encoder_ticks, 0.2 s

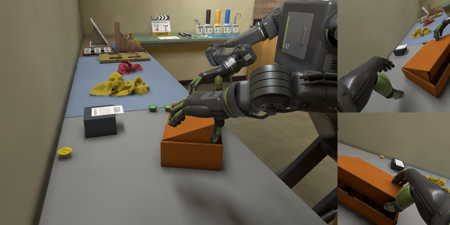R joints 58 20 -84 126 5 -96 99, 418 44 125, 30 28 -91, 96 -6 29, 63, tips 15 2 124, 21 77 125, 4 83 125, -12 83 121, -27 76 109. L joints 32 75 -29 91 120 -53 -39, 491 362 176, 12 -37 -92, -77 56 -32, 77, tips 15 -1 125, 21 -93 125, 4 -93 125, -13 -94 122, -27 -95 107. Torso joints 439. Base. Camera 583 891 454, -4 -91 -41, -100 5 0
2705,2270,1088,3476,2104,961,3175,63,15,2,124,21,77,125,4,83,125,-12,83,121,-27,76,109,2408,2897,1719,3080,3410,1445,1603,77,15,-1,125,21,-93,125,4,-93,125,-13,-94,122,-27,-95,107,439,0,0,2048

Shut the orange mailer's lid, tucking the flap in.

2694,2278,1031,3473,2015,982,3204,48,15,6,125,21,77,126,4,81,125,-12,83,121,-27,76,109,2408,2895,1718,3078,3408,1445,1602,78,15,0,125,21,-93,125,4,-93,125,-12,-93,122,-27,-95,107,440,0,0,2048
